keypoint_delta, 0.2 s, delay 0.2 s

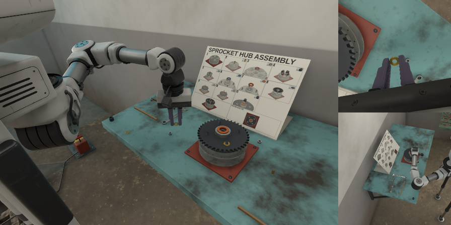R -9 393 536, -1 100 0, -100 -1 3, 17. Base. Camera 500, -5 55 83, 100 9 0

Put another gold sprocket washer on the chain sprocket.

R582475456484500500518500499
